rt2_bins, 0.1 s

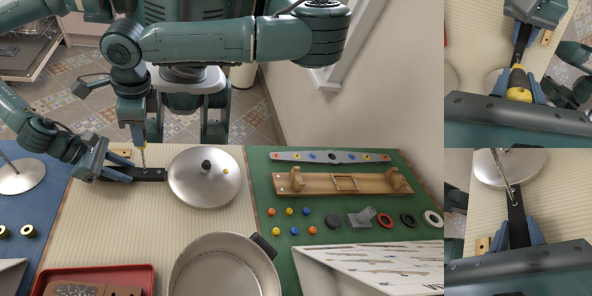R 331 -136 21, 0 78 -63, 100 0 0, 33. L 331 -91 164, 0 -1 -100, -100 -4 0, 31. Base. Camera 725 3 584, -64 16 -75, 8 99 13

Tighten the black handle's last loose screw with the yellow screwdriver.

0 128 128 128 128 128 128 255 128 128 129 128 128 82 254 128 128 128
